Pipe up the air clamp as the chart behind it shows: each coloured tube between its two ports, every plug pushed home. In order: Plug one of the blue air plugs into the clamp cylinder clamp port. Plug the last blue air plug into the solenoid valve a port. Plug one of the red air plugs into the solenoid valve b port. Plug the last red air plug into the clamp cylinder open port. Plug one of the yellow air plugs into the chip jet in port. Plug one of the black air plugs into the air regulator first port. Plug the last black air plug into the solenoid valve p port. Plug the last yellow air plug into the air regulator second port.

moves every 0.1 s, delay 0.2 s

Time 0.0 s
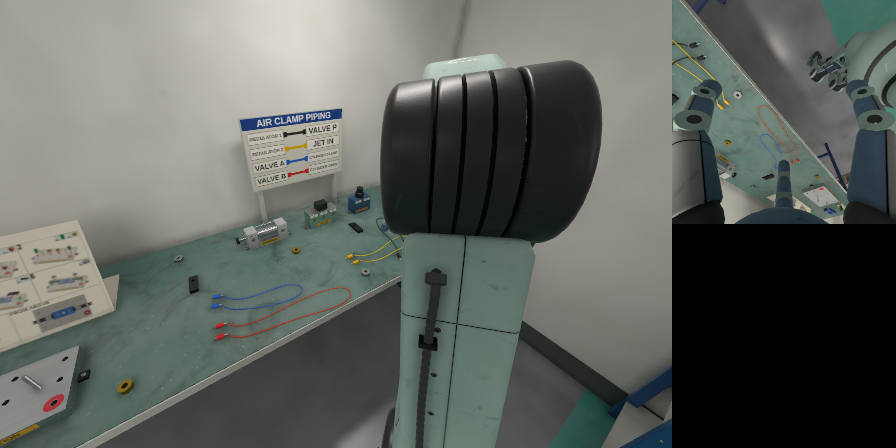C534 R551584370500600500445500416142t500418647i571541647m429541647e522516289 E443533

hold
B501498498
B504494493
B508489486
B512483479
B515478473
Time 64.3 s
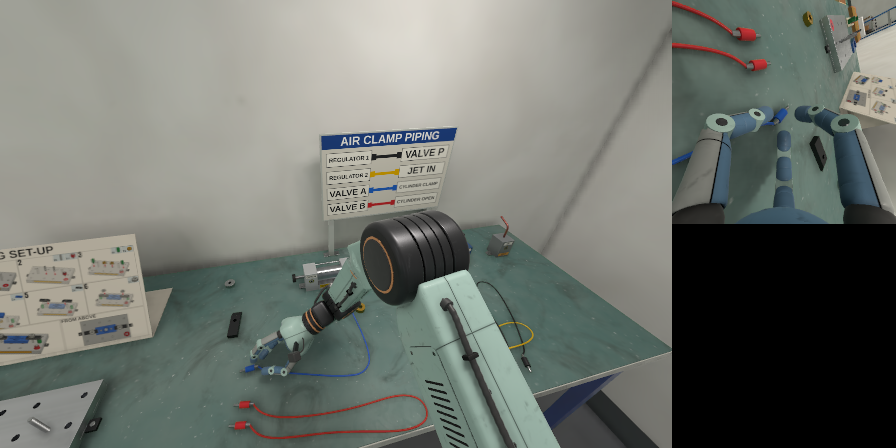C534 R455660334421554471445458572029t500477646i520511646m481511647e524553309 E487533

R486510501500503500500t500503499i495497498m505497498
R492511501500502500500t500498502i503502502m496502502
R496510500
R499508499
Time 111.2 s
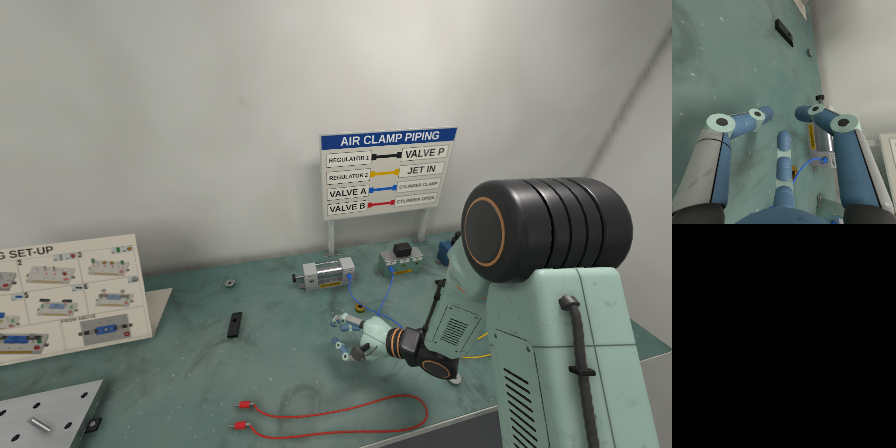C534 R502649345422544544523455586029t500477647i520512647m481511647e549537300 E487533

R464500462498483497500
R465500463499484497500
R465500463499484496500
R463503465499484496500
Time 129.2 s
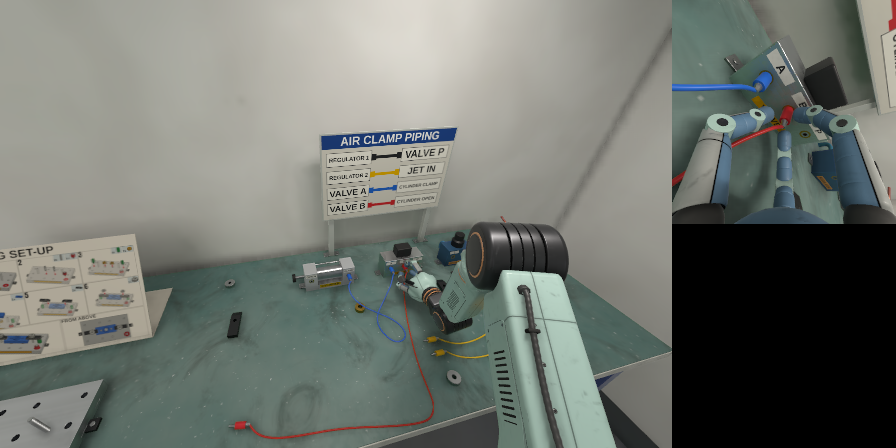C534 R565659411481527594583453531026t500479646i517510646m482511647e565563320 E487533

Rt500506500i496497500m504497500
Rt500505500i496498500m505497500
R500500501t500505500i495498500m505497500
Rt500506500i495498500m505497500
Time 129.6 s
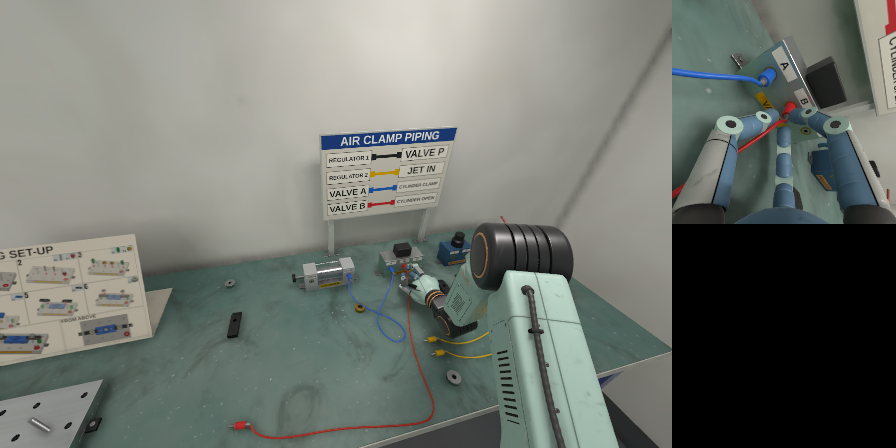C534 R566659409478526594582452532013t500486647i513507647m487507647e566563320 E487533

R500500502t500506500i500500499m505497500
R500500504t500507499i500500499m503498499
R499500506t500505497i493496497m506497497
R499499507t500509495i486492494m512494493
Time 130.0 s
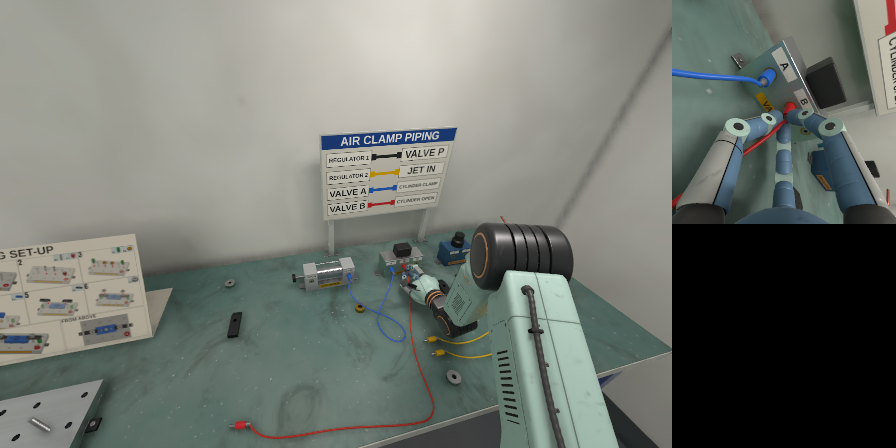C534 R566659410478526594582452532005t500490648i511506648m492504648e566563320 E487533

R498500509t500513492i481489490m517491489
R497501511t500514492i481490489m519491488
R497502514t500514492
R496502516
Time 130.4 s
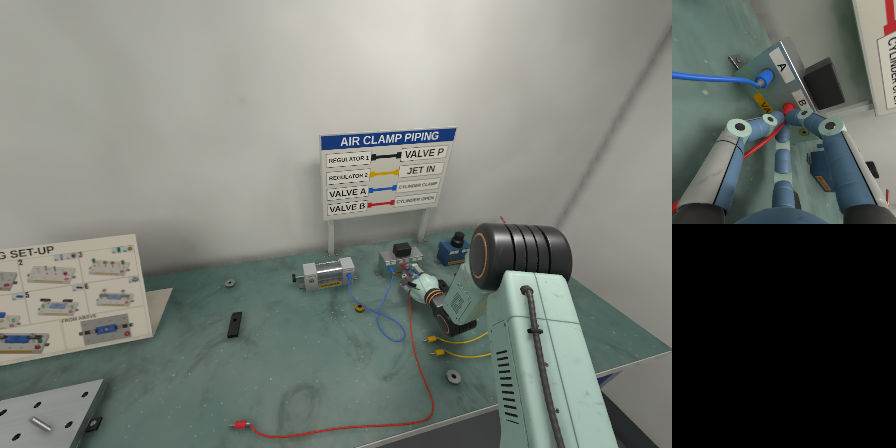C533 R565659411478526594582452532003t500492647i510505646m492502647e566563321 E487533

R496502518
R495503519
Rm519493488
R497503515t500508495i490495496m514499493
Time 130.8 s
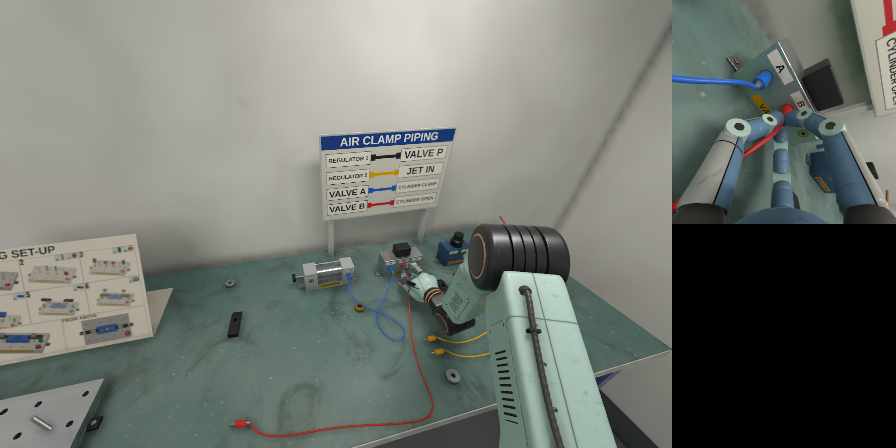C533 R565658412478525594582452532003t500491647i509504645m490499647e566564322 E487533

R498503512t500496498i502502501m501507498
R498504508t500488500i511507503m492512500
R499504505t500487500i512508503m491513500
R500503500t500489501i514510505m490511501
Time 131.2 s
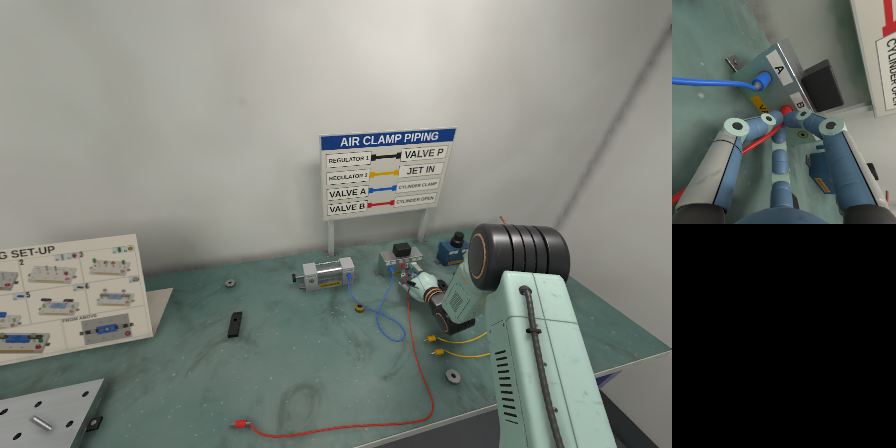C533 R565658412478525594582452532004t500489646i508504643m489499646e566564321 E487533

R501500495t500496500i508505502m495504500
R501499494i502501501m499501500
Rt500501500i499499500m501499500
hold
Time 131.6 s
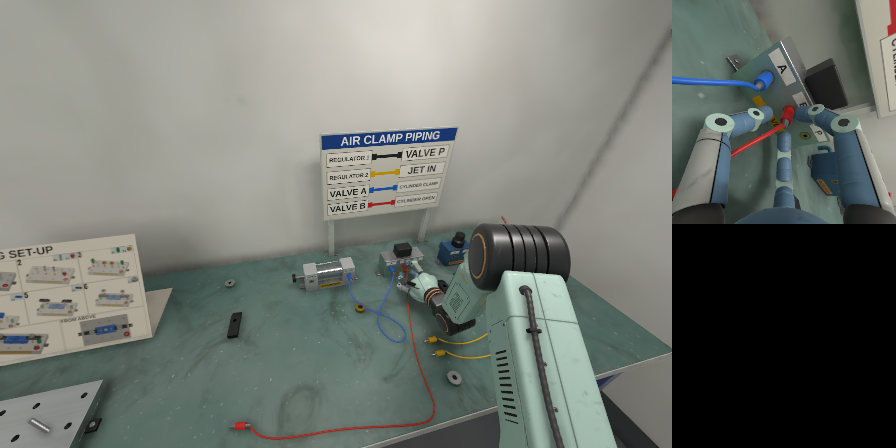C534 R565659411478526594582452532032t500476647i521512647m480512646e566563320 E487533

hold
R501490494500499500500
R501481486500498500500
R494478475499494500500
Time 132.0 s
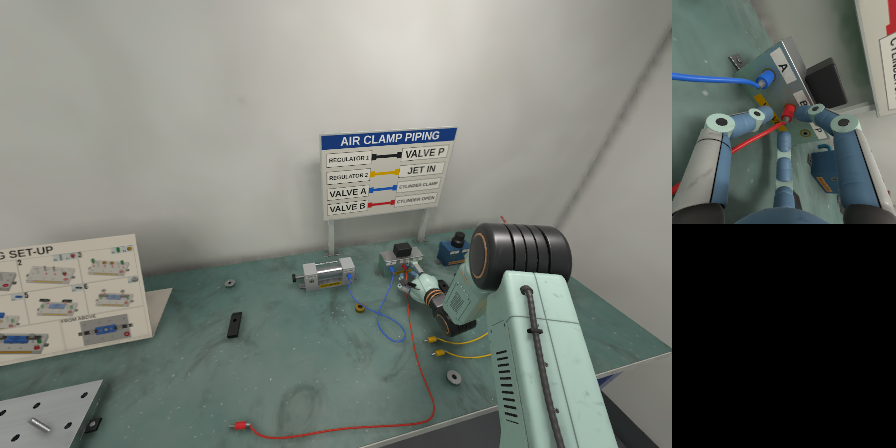C534 R565659410478526594582452532030t500477647i520512647m480511646e566563320 E487533

R485481467498490499500
R476487463497487499500
R469494462497485499500
R466498463497484499500
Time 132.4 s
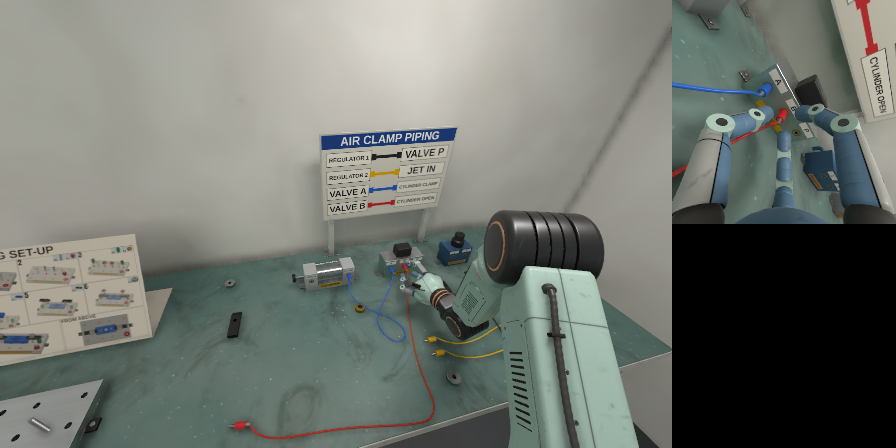C534 R562651400471528592578452540029t500477647i520512647m481511646e567553313 E487533

R465500462497483498500
R465500462497483498500
R464500462497483498500
R464500462497483498500
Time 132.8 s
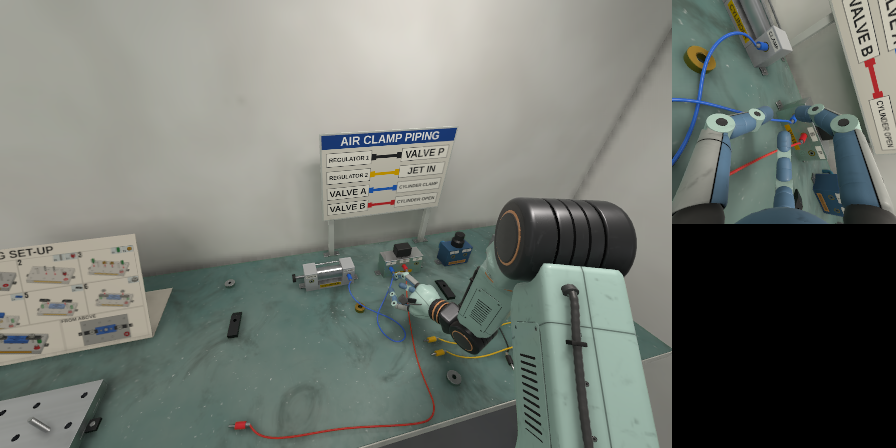C534 R547649384452532581566452558029t500477647i520511647m481511646e565547308 E487533

R465500462497483498500
R465500462497483498500
R464500462498483498500
R464501462498483498500
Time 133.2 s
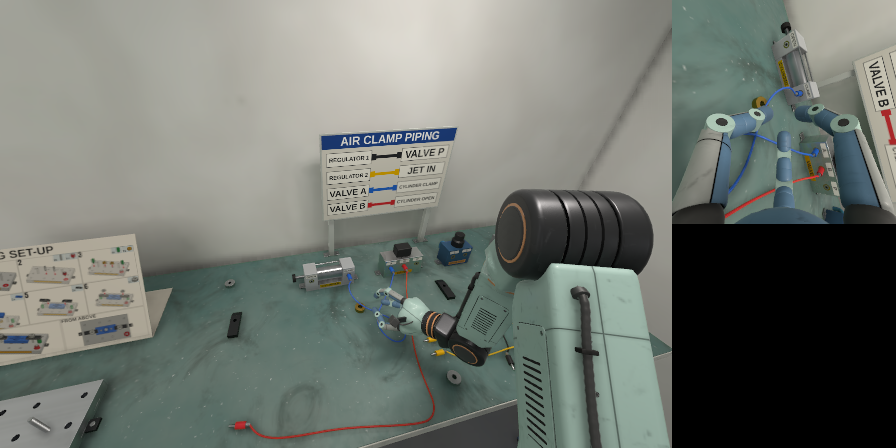C534 R532649367435537566548453574029t500477647i520511647m481511646e562542305 E487533

R464500462498483497500
R464500462498483497500
R464500462498483497500
R464500462498483497500
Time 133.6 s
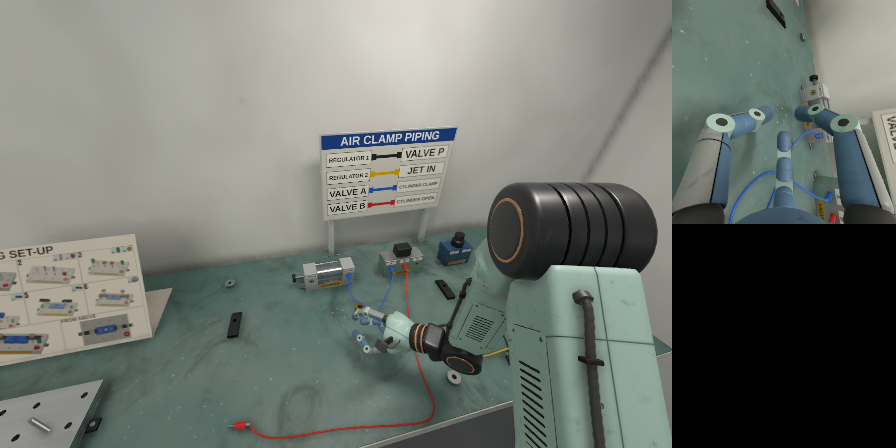C534 R515649350423542548527454585029t500477647i520511647m481511646e556538302 E487533

R464500462498483497500
R464500463499483497500
R464500463499483497500
R465499463499484497500
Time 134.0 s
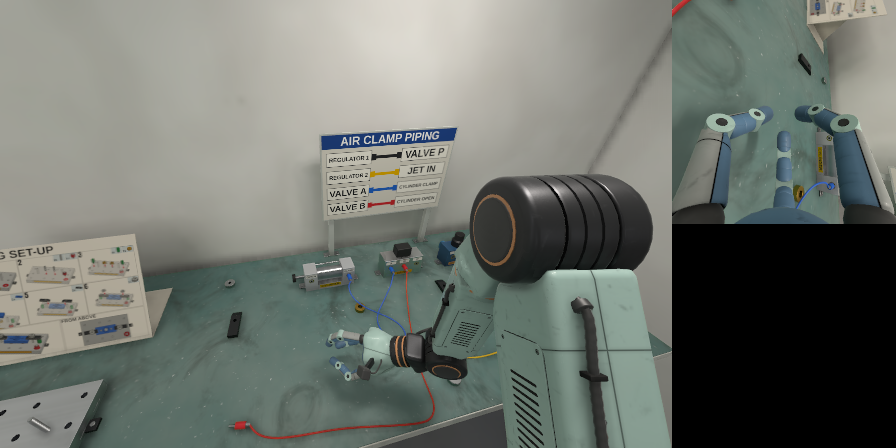C534 R499649332415547526503456590029t500477647i520511647m481511646e549535298 E487533

R464500463500484497500
R463504465500485497500
R461508467500486497500
R462514474500488498500
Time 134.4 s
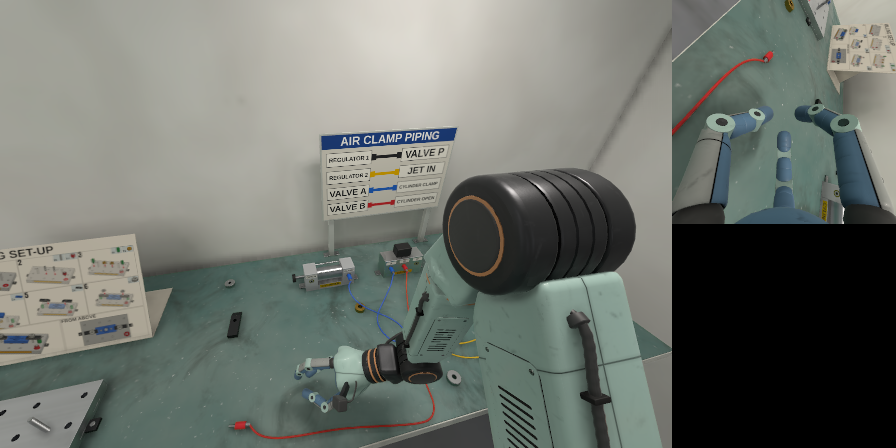C534 R483649316414551505479457588029t500477647i520511647m481511646e540533294 E487533

R465519481500491498500
R475519489
R484515495500498500500
R492508499
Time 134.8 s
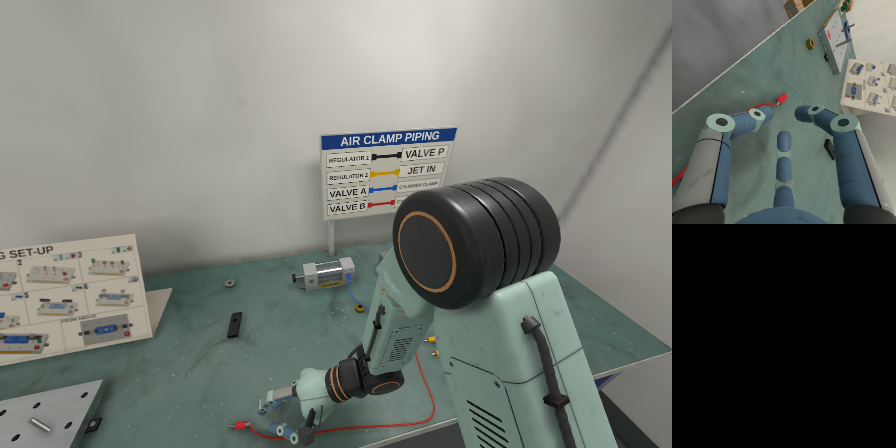C534 R467655304417554490462458583029t500477647i520511647m481511646e528536295 E487533

R497503500
hold
hold
hold
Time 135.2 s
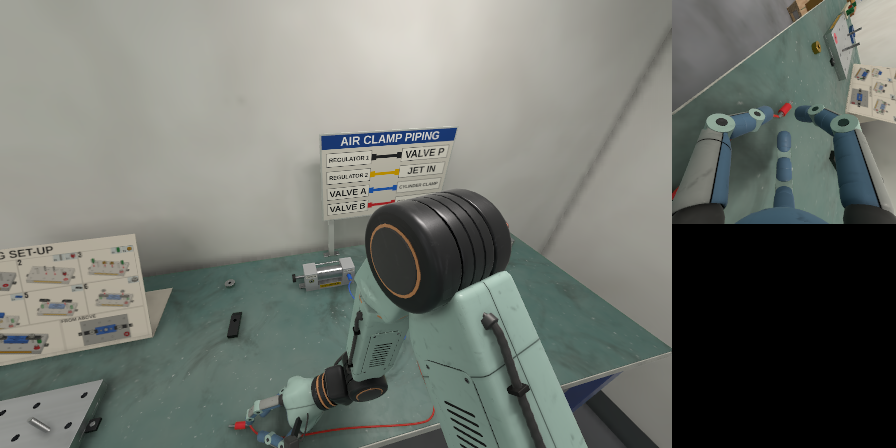C534 R462659302417554488461458582029t500477647i520511647m481511646e524540297 E487533

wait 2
R492501501500502500500t500502499i497498499m502499499
R483502503500504500500t500506498i492496497m507496497
R479502503500505500500t500502499i497498499m502499499
R478503503500506500500t500504499i495497498m505497498
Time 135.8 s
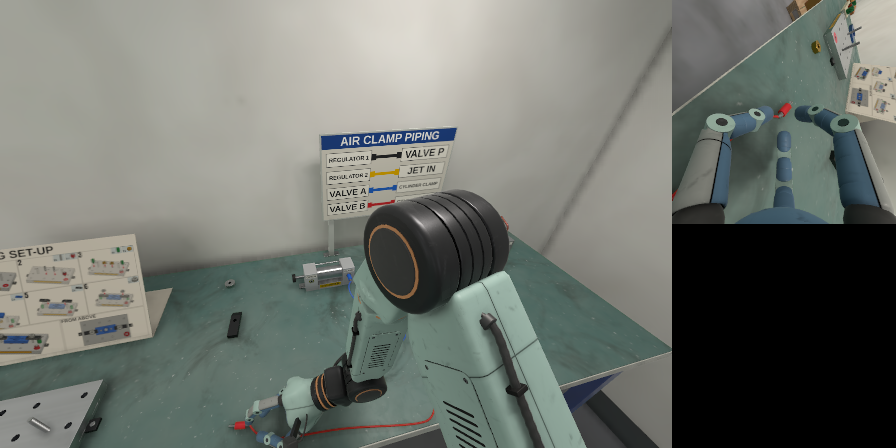C534 R461660302417554489462458582029t500478646i519511647m481511646e523540297 E487533

R483506503t500497501i504502501m497502502
R489510502500502500500i504502502
R495511501
R497510500500501500500t500499501i502501501
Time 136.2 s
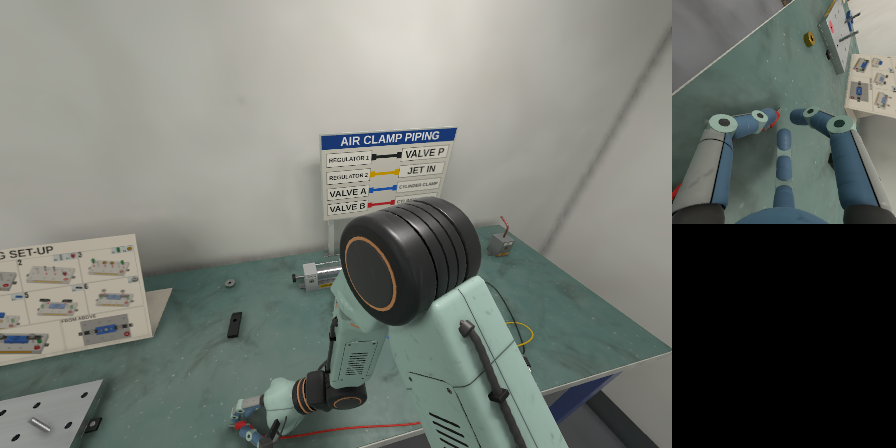C534 R452661304416554495468458585019t500481645i514508645m485509645e517542296 E487533

R499507499
R500504500
hold
R500502500
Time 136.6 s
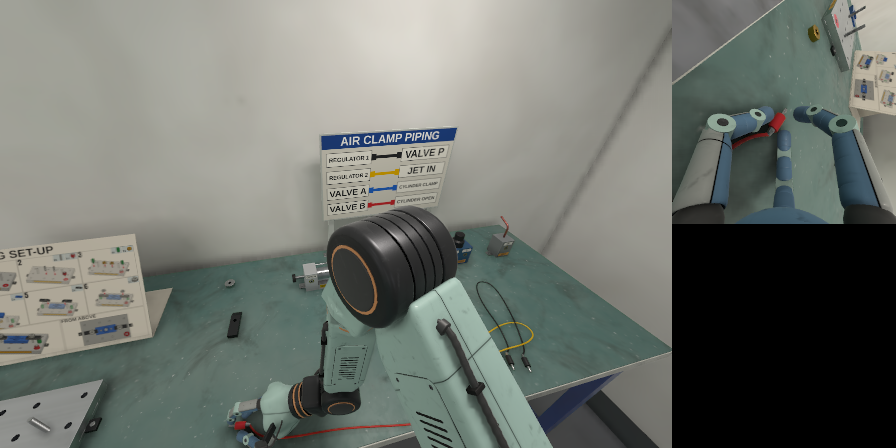C534 R451666304416554496469458585026t500479646i519511647m482511646e514546298 E487533

hold
Rt500498501
Rt500503501i496498500m503497500
R500501501t500504501
R500500501t500504500i496498500m503497500
Rt500504500i495497500m504497500
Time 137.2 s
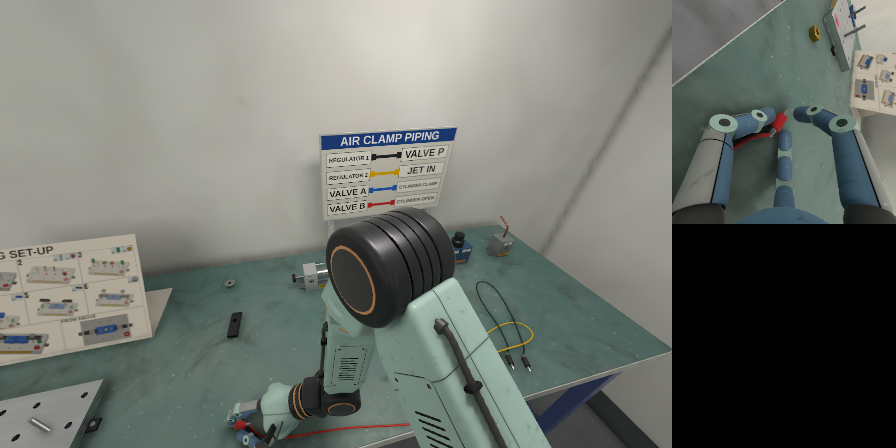C534 R451666304416554496469458585024t500481646i518510647m483511646e514546299 E487533

hold
Rt500502499i497498499m502498499
Rt500505497i495497496m506496496
Rt500506496i494497495m507495495
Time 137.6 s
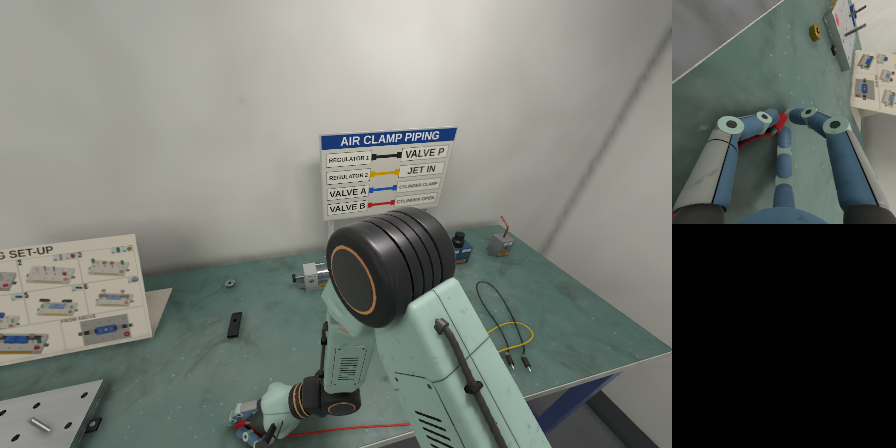C534 R451666304416554496469458585014t500485647i513507647m486508647e514546299 E487533

Rt500507497i494497497m507495496
R500501500
Rm505493497
R500501500
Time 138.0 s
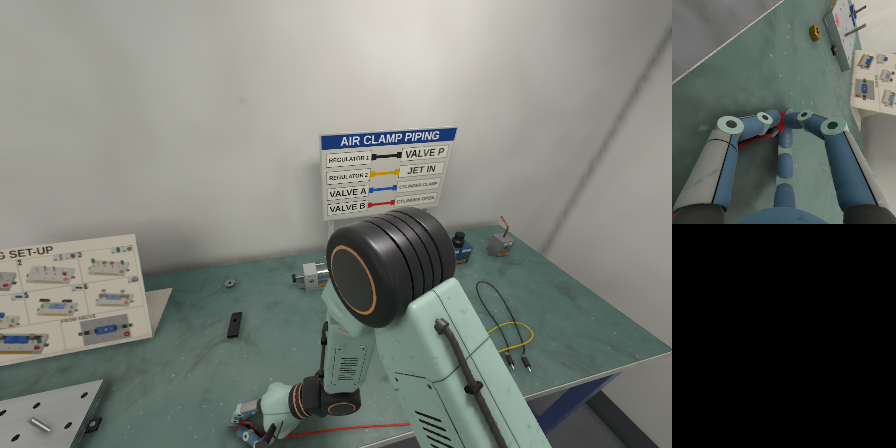C534 R451666304416554496469458585008t500487646i507504643m489509645e514546299 E487533

R500501500
R500501500
R500501500
hold
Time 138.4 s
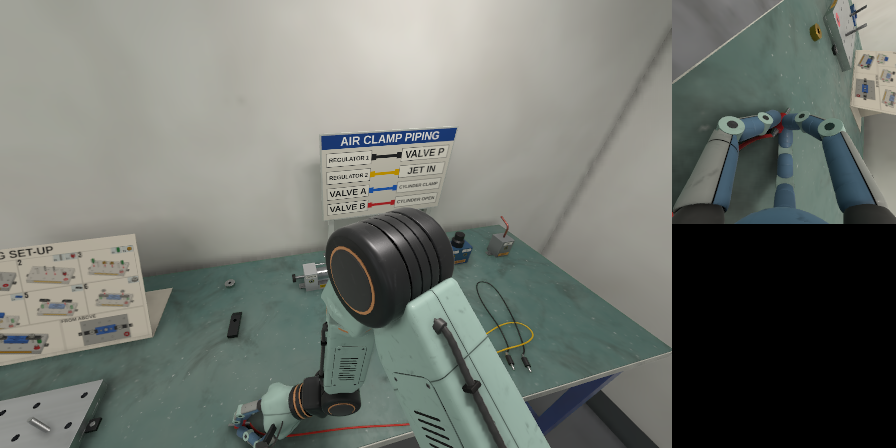C534 R451666304416554496469458585006t500487646i505503643m488509646e514547299 E487533

R500501500
Rm504492497
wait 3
R500498500
R500495500m503491497
R500492500
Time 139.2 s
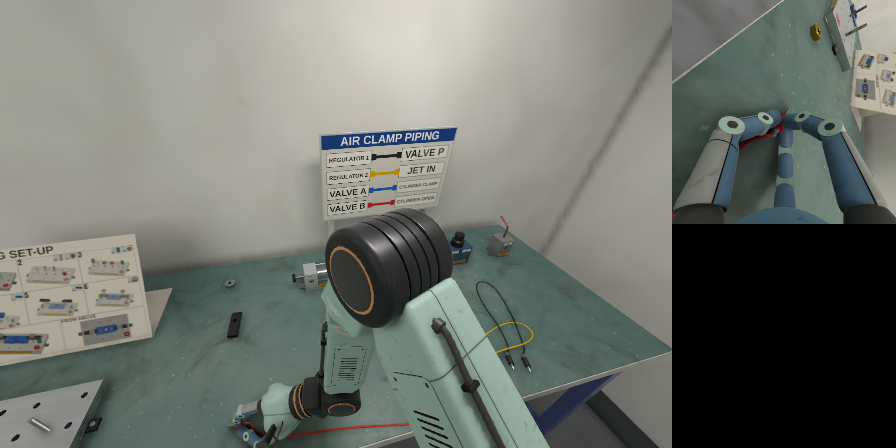C534 R451667304416554496469458585006t500487646i505503643m489509646e514547299 E487533

R500490500
R500487500
R500485500
R500486500
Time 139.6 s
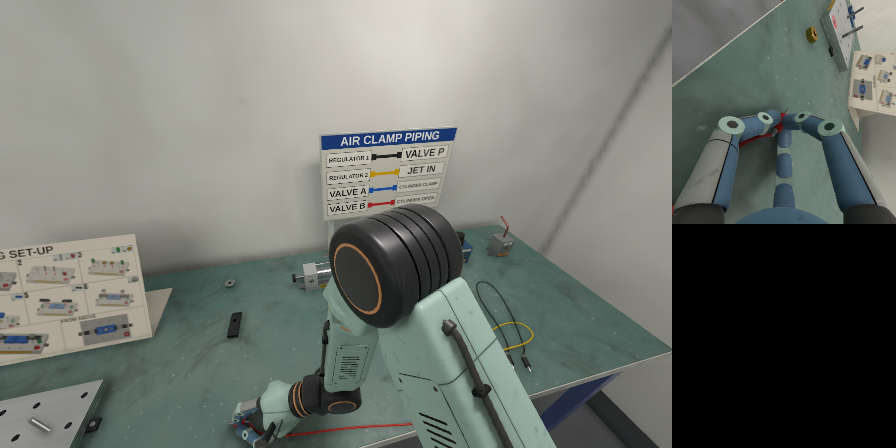C534 R451663304416554496469458585007t500487646i505503643m487508646e515544297 E487533

R500488500
R500493500
hold
hold
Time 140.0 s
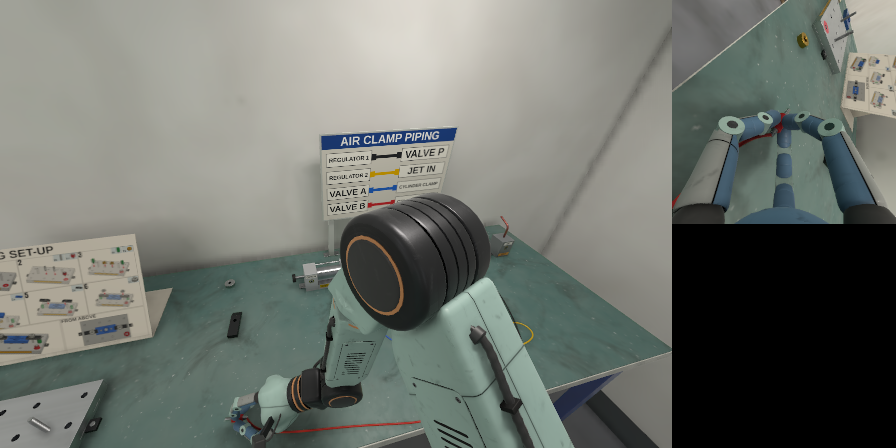C534 R451658304416554496469458585007t500487646i505503643m487508646e518539293 E487533

R502491508500501500500
R504482516500502500500
R508476524501504501500
R510474531503507501500
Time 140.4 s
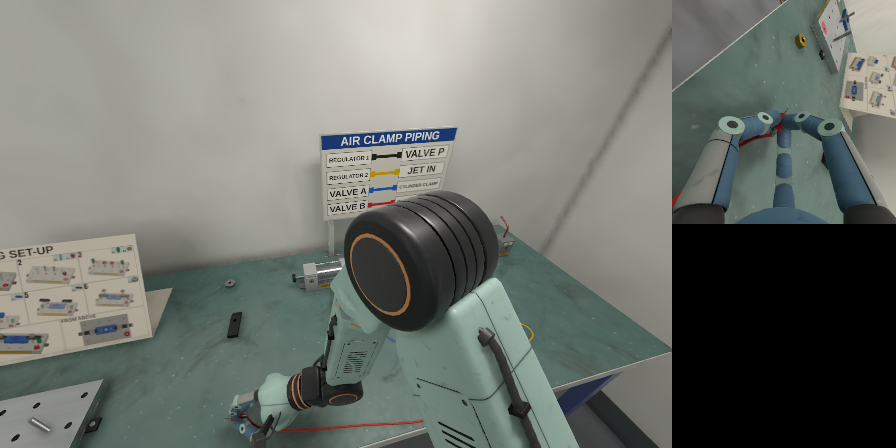C534 R451656306416555497469458585007t500487646i505503643m487508646e520537292 E487533

R511479536504512502500
R511486538505516502500
R511494536506517501500
R510497534507518501500
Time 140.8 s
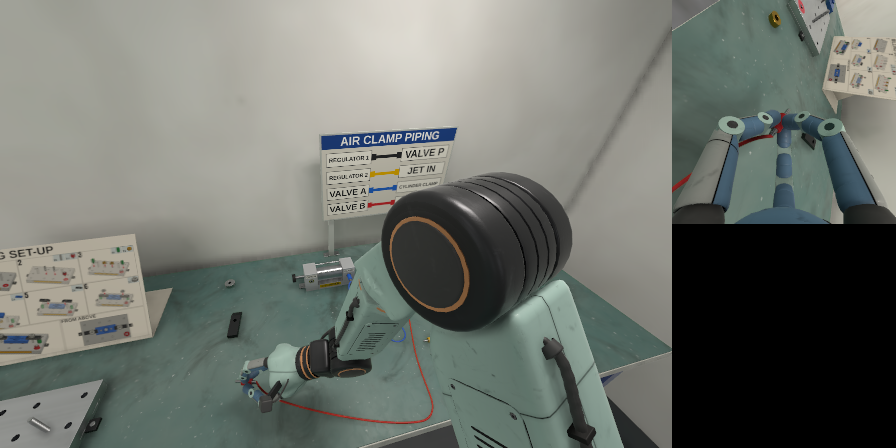C534 R455646319416553508479455587007t500487646i505503643m487508646e527532288 E487533

R510499533507518501500
R510500533507518500500
R510500533507518500500
R509500532507518499500
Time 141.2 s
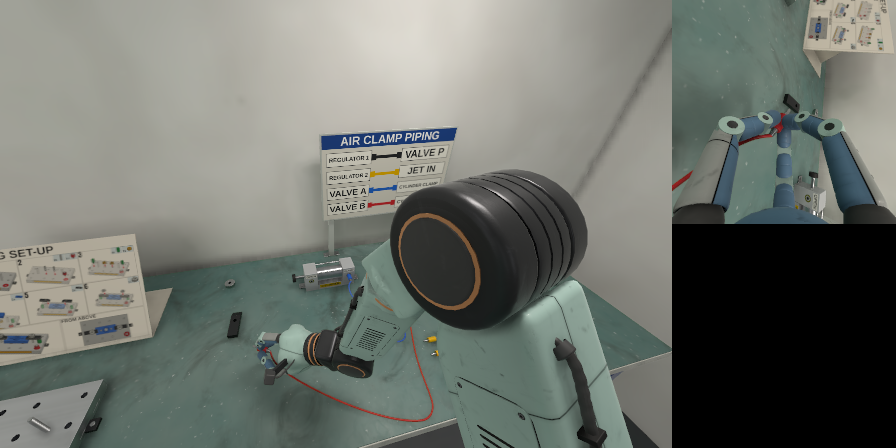C534 R460643335420550534502446584007t500487646i505503643m487508646e528531288 E487533

R509500533507518499500
R509499533506518498500
R509500534506518498500
R509500534506518497500
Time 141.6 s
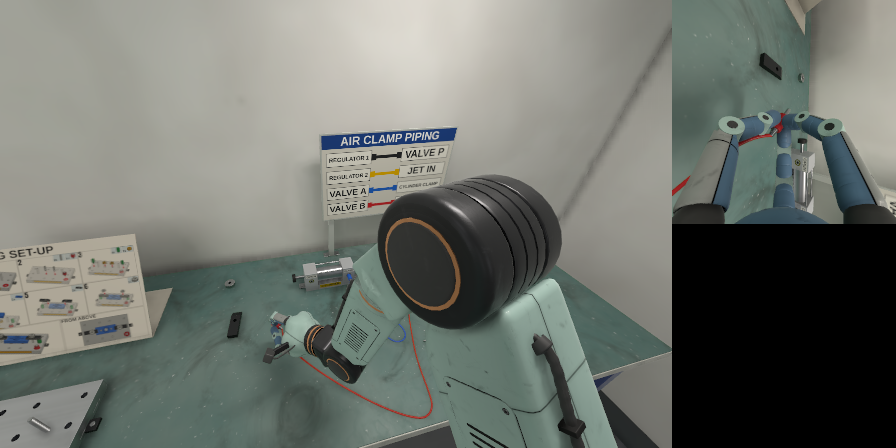C534 R465643350433545558523438575007t500487646i505503643m487508646e525533289 E487533

R509500533506518497500
R509500534506518496500
R509500535506518496500
R508500535506518496500
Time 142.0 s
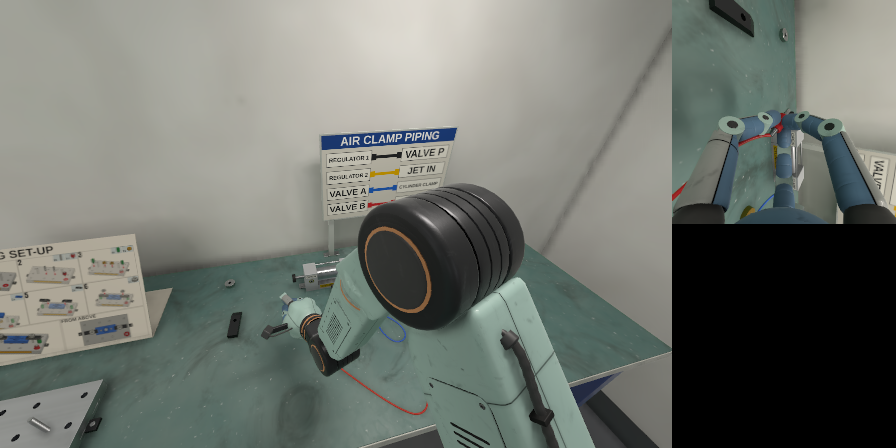C534 R470643366452542577539431561007t500487646i505503643m487508646e521536291 E487533

R507500536505518495500
R507501537505517495500
R504504538504515496500
R500507537502511496500
